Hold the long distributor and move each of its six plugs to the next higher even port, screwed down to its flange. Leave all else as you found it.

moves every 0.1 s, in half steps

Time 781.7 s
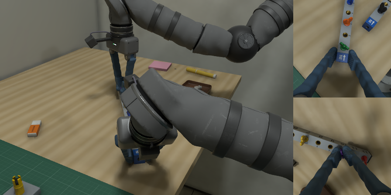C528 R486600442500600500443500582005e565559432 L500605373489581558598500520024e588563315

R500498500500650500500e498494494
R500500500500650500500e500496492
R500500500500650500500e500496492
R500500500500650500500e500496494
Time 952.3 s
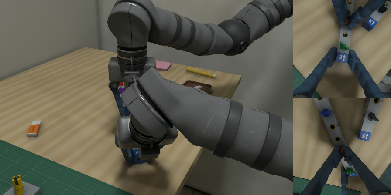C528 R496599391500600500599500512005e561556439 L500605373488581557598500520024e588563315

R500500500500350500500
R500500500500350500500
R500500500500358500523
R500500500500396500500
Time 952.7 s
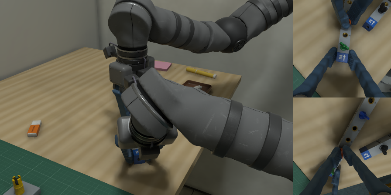C528 R496599391500600500558500581005e559555442 L500605373488581557598500520024e588563315

hold
hold
hold
hold
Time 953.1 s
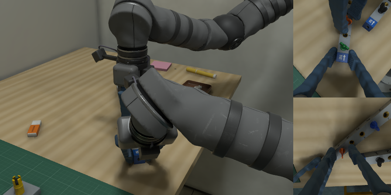C528 R496599391500600500536500593029e558554443 L500605373488581557598500520024e588563315

R500500500500508500500
R500500500500546500500
R500500500500592500500
R502500499500628500500
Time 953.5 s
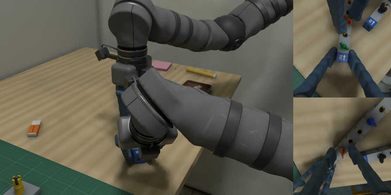C528 R496599391500600500554500584029e559554442 L500605373488581557598500520024e588563315

R500500500500644500500
R500500500500648500500
R500500500500648500500
R500502500502650499500
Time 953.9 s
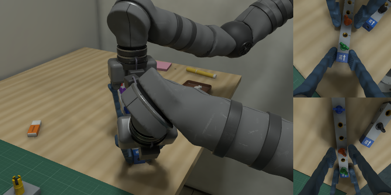C528 R496599391500600499598500519029e563557436 L500605373488581557598500520024e588563315

R500500500502650499500e521506459
R500500500502650499500e520504459
R502500499502650499500e522504460
R500500500502648501500e523502458
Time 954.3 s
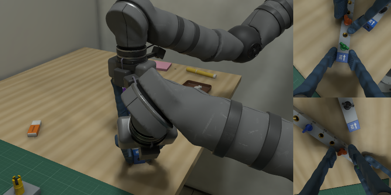C528 R496599391501600500580499440029e566558429 L500605373488581557598500520024e588563315

R499500498502648501500e517502466
R500500500502650501500e512500478
R500500500500650500500e506500490
R500500500500650500500e501500498
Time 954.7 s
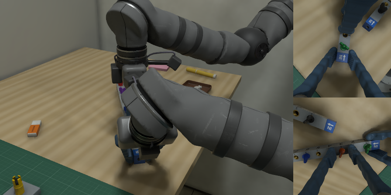C528 R496599391500600500509500400029e568558425 L500605373488581557598500520024e588563315

R500500500500650500500e503500495
R500500500500650500500e503500495
R500500500500650500500e501500498
R500500500502650499500e500500500
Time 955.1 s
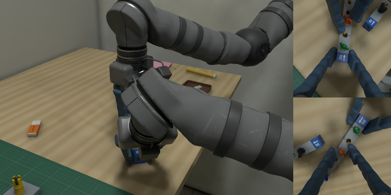C528 R496599391500600499432500427029e569558424 L500605373488581557598500520024e588563315

R500500500502650499500e500500500
R500500500502650499500e500500500
R500500500500650500500e499500502
R500500500500650500500e499500502
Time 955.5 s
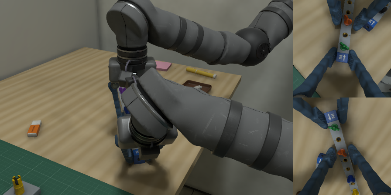C528 R496599391500600500400500501029e569558424 L500605373488581557598500520024e588563315

R500500500500650500500e500500500
R500500500500650500500e500500500
R500500500500650500500e500500500
R500500500500650500500e499500502
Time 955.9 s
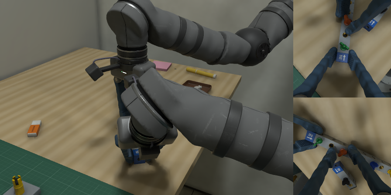C528 R496599391500600500434500575029e569558424 L500605373488581557598500520024e588563315

R500500500500642500500e501500498
R500500500500604500500e501500496
hold
R500500500500522500500
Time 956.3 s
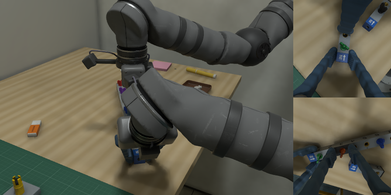C528 R496599391500600500492500600029e569558424 L500605373488581557598500520024e588563315

R500500500500506500471
hold
hold
hold
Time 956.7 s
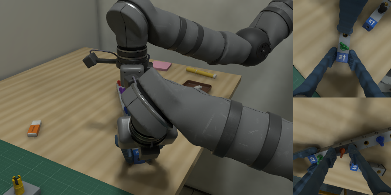C528 R496599391500600500495500600026e569558423 L500605373488581557598500520024e588563315

hold
hold
hold
hold
R499500498500454500500
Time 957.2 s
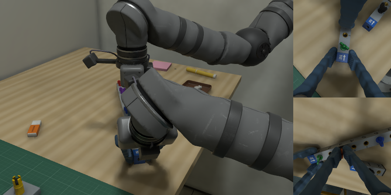C528 R496599391500600500495500600005e569558424 L500605373488581557598500520024e588563315

R499500498500406500500e487502527
R500500500500368500500e480500539
R500500500500354500500e478500546
R500500500500352500500e478498546
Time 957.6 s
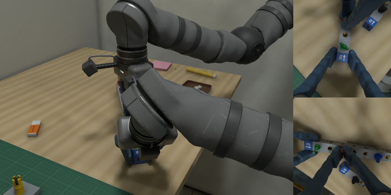C528 R496599391500600500440500580005e566558428 L500605373488581557598500520024e588563315

R500500500499350498500e477494544
R500500500499350498500e477492542
R500500500499350498500e477490542
R500500500500350500500e481490535
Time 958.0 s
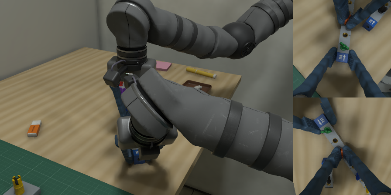C528 R496599391500600500400500509005e563557435 L500605373488581557598500520024e588563315

R500500500500350500500e486492525
R500500500500350500500e493496512
R500500500500350500500e499500504
R500500500500350500500e502500499
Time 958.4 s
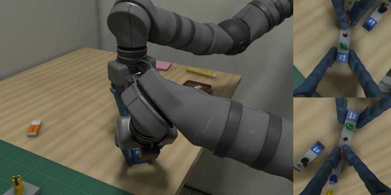C528 R496599391500600500427500432005e561556438 L500605373488581557598500520024e588563315

R500500500500350500500e500500500
R500500500500350500500e500500500
R500500500500350500500e500500500
R500500500500350500500e499500498
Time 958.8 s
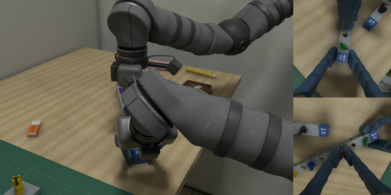C528 R496599391500600500501500400005e561556439 L500605373488581557598500520024e588563315

R500500500500350500500e501500498
R499500498500350500500e500498500
R499500498500350500500e500498500
R499500498500350500500e500498500
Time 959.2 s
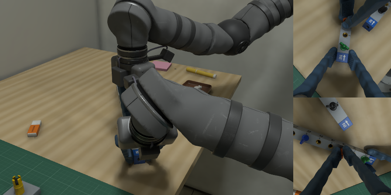C528 R496599391500600500575500434005e561556439 L500605373488581557598500520024e588563315

R500500500500350500500e501500498
R500500500499350498500e500500500
R500500500500350500500e498498501
R499500498500350500500e497496503
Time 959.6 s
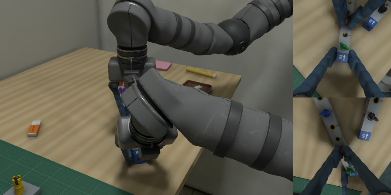C528 R496599391500600500599500511005e561556439 L500605373488581557598500520024e588563315

R499500498500350500500e491494513
R499500498500350500500
R500500500500358500523
R500500500500396500500
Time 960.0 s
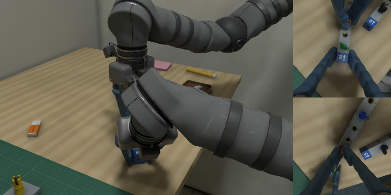C528 R496599391500600500559500581005e559554442 L500605373488581557598500520024e588563315

R502500499500442500500
hold
hold
hold
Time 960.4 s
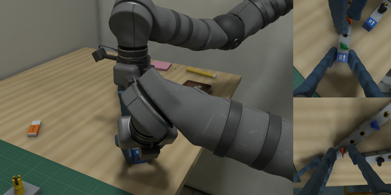C528 R496599390500600500536500593029e558554443 L500605373488581557598500520024e588563315

R498500501500508500500
R498500501500546500500
R500500500500592500500
R502500499500628500500
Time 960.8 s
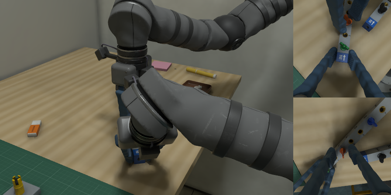C528 R496599391500600500553500584029e559554442 L500605373488581557598500520024e588563315

R500500500500644500500
R500500500500648500500
R500500500500650500500
R502502499500650500500
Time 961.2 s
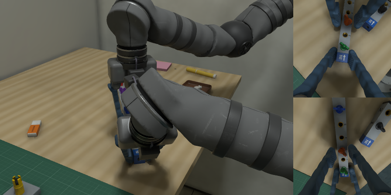C528 R496599391500600500598500519029e563557436 L500605373488581557598500520024e588563315

R500500500502650499500e522508460
R500500500502648499500e520504461
R500500500502648499500e520502461
R500500500502648499500e523502458
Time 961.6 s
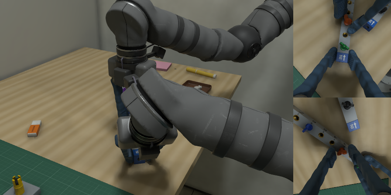C528 R496599391500600500580499440029e566558429 L500605373488581557598500520024e588563315

R502500499502650501500e522502460
R500500500502650501500e515500473
R500500500502642501500e506502490
R500500500500604500500
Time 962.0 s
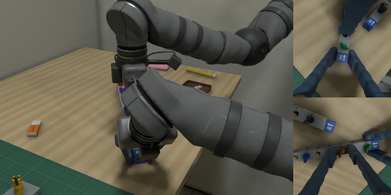C528 R496599390500600500510500400029e569558424 L500605373488581557598500520024e588563315

hold
R500500500500522500500
R500500500500506500471
hold
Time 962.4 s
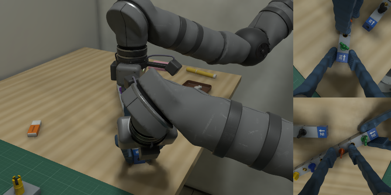C528 R496599391500600500484500401029e569558424 L500605373488581557598500520024e588563315

R500500500
hold
hold
hold
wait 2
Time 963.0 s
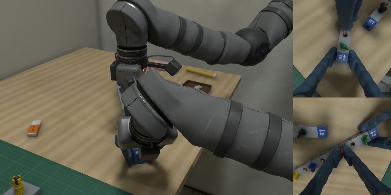C528 R496599391500600500484500401005e569558424 L500605373488581557598500520024e588563315

R499500498500460500500
R499500498500420500500e485500527
R500500500500388500500
R500498500500376500500
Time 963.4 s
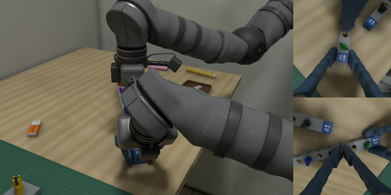C528 R496599391500600500517500401005e567558427 L500605373488581557598500520024e588563315

R502498499500374500500
R502498499500374500500
R500498500500374500500
R500498500499380498500
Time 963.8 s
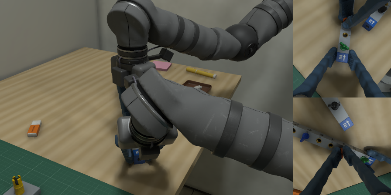C528 R496599391500600500577501436005e564558433 L500605373488581557598500520024e588563315

R500496500499412498500
R500494500
R500494500498482501500
Re494498510
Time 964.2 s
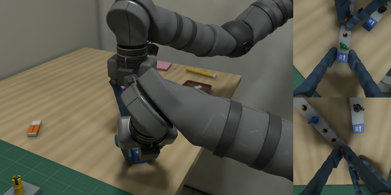C528 R496598390500600500595500469005e562556436 L500605373489581557598500520024e588563315

R500498500
hold
hold
hold
R498500513
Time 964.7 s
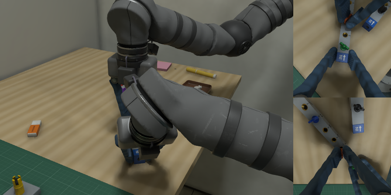C528 R496598390500600500595500470005e562556437 L500605373489581557598500520024e588563315

R494500524
R494502537
R493502540
R495500533
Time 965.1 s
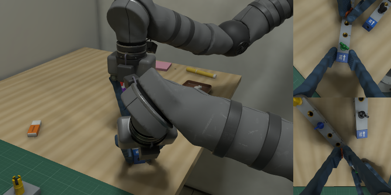C528 R495598395500600500595500469005e561557440 L500605373489581557598500520024e588563315

R494500524
hold
hold
R499500502
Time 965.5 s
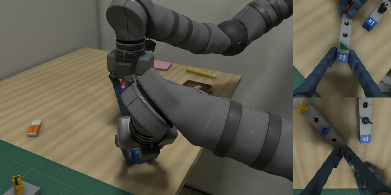C528 R495598398500600500595500469005e561558443 L500605373489581557598500520024e588563315

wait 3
R500502500
R500504500
R500508500
R500510500
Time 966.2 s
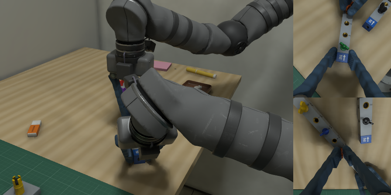C528 R494599398500600500595500469005e561558442 L500605373489581557598500520024e588563315

hold
R500504500
hold
hold
R500504500500546500500
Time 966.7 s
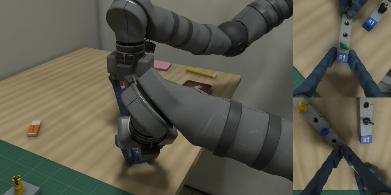C528 R495599398500600500595500469005e561558442 L500605373489581557598500520024e588563315

R500504500500592500500
R500504500500632500500
R500504500500646500500
R500504500500650500500e522508454
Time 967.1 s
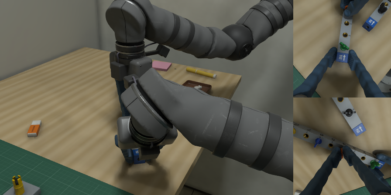C528 R494599398500600500563500422005e564559437 L500605373488581557598500520024e588563315

R500504500500652500500
R500504500500652500500
R500504500500652500500
R502504499500650500500e522498452
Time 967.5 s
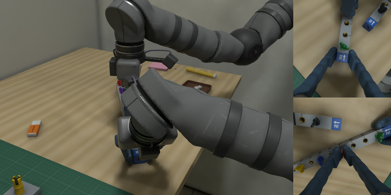C528 R494599398500600500484500401005e568560429 L500605373488581557598500520024e588563315

R502504499500650500500e516496462
R502504499500650500500e510498478
R502504499500652500500e505498488
R502504499500652500500e504498493
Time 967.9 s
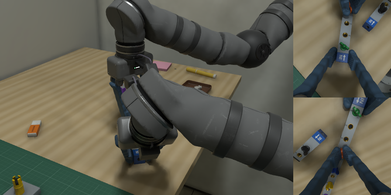C528 R494599398500600500416500445004e570560424 L500605373488581557598500520024e588563315

R500504500499652498500e501500498
R500504500499650498500e499500502
R500504500500650500500e500500500
R500504500500652500500e501502502
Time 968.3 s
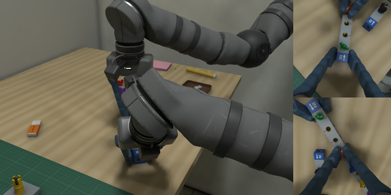C528 R494599398500600500403500526004e570559424 L500605373488581557598500520024e588563315

R500504500500652500500e503502497
R500504500500652500500e501500498
R500504500500650500500e502500499
R500504500500650500500e503500495
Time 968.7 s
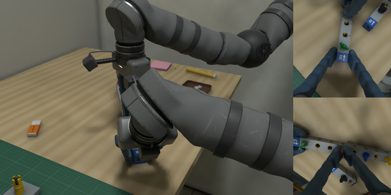C528 R495599398500600500455500589004e570559424 L500605373488581557598500520024e588563315

R500504500500652500500e506500490
R500504500500652500500e506500490
R500504500500644500523e505500495
R500504500500604500500e502502499
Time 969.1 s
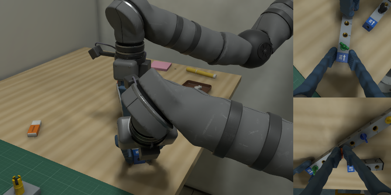C528 R495599398500600500535500594004e570559423 L500605373488581557598500520024e588563315

R500504500500560500500
hold
hold
hold
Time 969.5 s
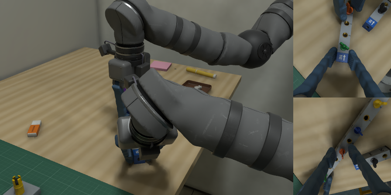C528 R494600398500600500558500581029e570559423 L500605373488581557598500520024e588563315

R500500500500492500500
R500500500500452500500
R500500500500408500500e491506526
R500498500500372500500e486506537
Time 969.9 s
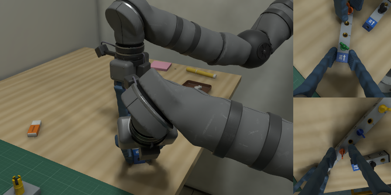C528 R495600398500600500541500591029e570559424 L500605373488581557598500520024e588563315

R500498500500356500500e482506545
R501498502500352500500e480504547
R500500500499350498500e479500550
R500500500499350498500e477498550
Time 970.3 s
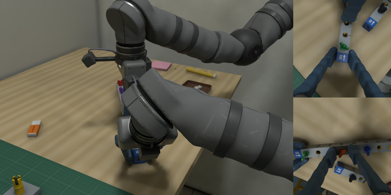C528 R495600398499600501462499593029e567560431 L500605373488581557598500520024e588563315

R500500500499350498500e476494548
R500500500498350499500e478492548
R501500502498352499500e478490546
R501500502499352498500e477488544
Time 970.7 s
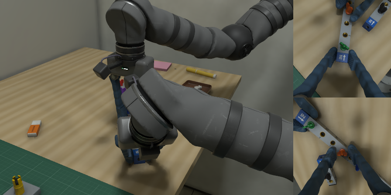C528 R494600398500600500406500533029e563559439 L500605373488581557598500520024e588563315

R501500502500352500500
R500500500500350500500e487490527
R500500500498350499500e494496514
R500500500499350498500e497498503
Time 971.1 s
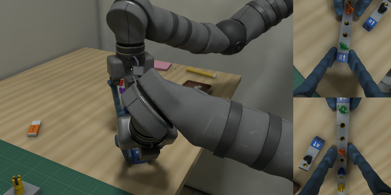C528 R494599398500600500412500453029e560557444 L500605373488581557598500520024e588563315

R500500500499350498500e500500500
R500500500500350500500e501500502
R501498498498350501500e499500502
R500500500498350501500e499500504
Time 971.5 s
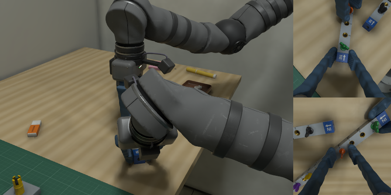C528 R494599398500600500476500403029e560557444 L500605373488581557598500520024e588563315

R500500500500350500500e501500502
R500500500500350500500e500500500
R500500500500350500500e501500498
R500500500500350500500e501502498
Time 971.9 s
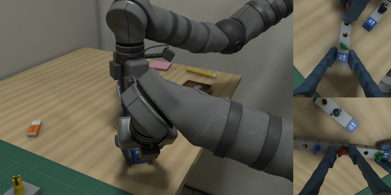C528 R494599398500600500556500417029e560557444 L500605373488581557598500520024e588563315

R500500500500350500500e502502499
R500500500500350500500e499500502
R500498500500350500500e499500502
R500498500500350500500e499500502
